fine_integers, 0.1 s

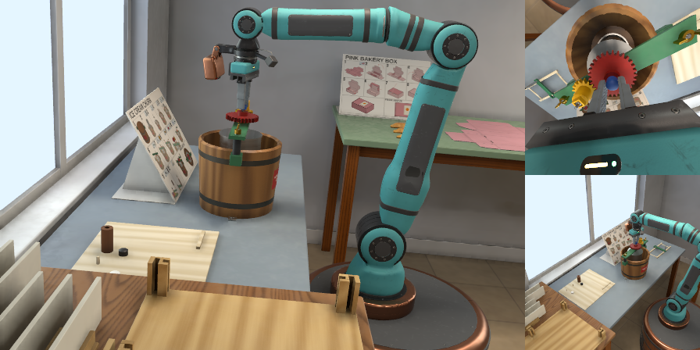R 502 40 309, 0 -1 -100, 15 99 -1, 21. Base. Camera 168 1664 645, 15 -94 -31, -98 -18 8
50156,4024,30939,2298,31324,-147,2089,0,0,0

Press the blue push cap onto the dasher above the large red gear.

50114,4022,29937,2301,31317,-150,11,-2,-5,1
